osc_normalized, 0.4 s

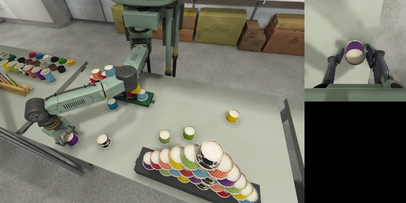R 859 -156 861, 1 0 -100, 100 0 1, 62. Base. Camera 994 374 1517, -57 -26 -78, -33 94 -7

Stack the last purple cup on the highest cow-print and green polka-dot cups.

[0.000, 0.000, 0.000, 0.000, 0.000, 0.000, 0.17, 0.000, 0.000, 0.000]
